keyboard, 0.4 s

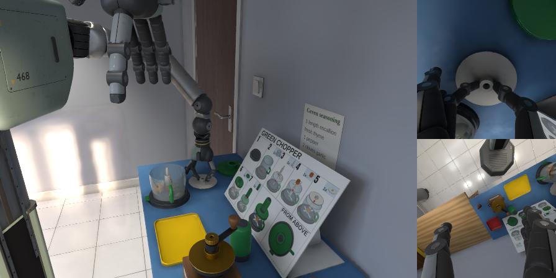R -103 56 395, 0 100 0, 10 0 100, 126, tips 0 -75 145, 23 74 147, 0 74 147, -23 74 147. L -27 548 996, 0 100 -1, 95 0 -32, 22, tips 0 20 145, 23 -85 142, 0 -19 146, -23 -83 143. Base. Camera 1436, 0 35 94, 100 1 0

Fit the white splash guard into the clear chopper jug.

L> a5 r67 s3 x15
